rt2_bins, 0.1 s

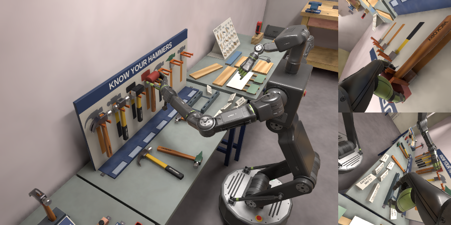R 356 -374 200, 35 0 -94, 0 100 0, 17, tips 15 25 124, 16 69 125, 6 44 75, -10 40 66, -21 39 60. L 751 196 350, 99 -3 10, 1 98 20, 82, tips 16 -3 126, 22 -97 125, 4 -103 125, -12 -100 122, -28 -103 103. Base. Camera -79 1291 1186, 43 -66 -62, -85 -53 -2

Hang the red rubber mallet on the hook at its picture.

0 128 128 128 128 128 128 211 128 128 128 128 128 128 128 128 128 128 128 128 128 128 128 128 128 128 128 128 128 28 128 132 128 128 128 128 128 125 128 128 126 128 128 128 128 128 128 128
